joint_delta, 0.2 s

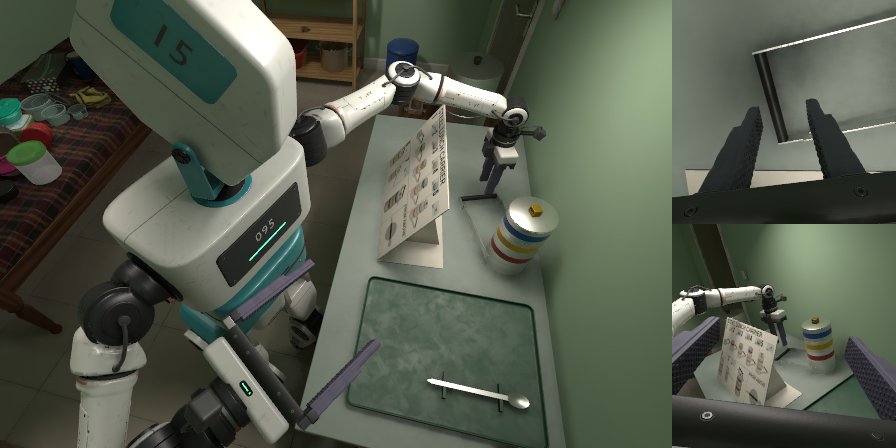R joints 34 48 -2 136 112 -57 -173, 345 -63 1275, 20 98 -7, 91 -21 -35, 128. L joints 105 79 -119 60 -79 77 14, 408 662 919, 4 0 -100, 57 -82 2, 46. Torso joints 397. Base. Camera 470 -227 1732, -36 49 -79, 83 56 -3

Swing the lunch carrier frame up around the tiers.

L475492494477513486527500 B500500500
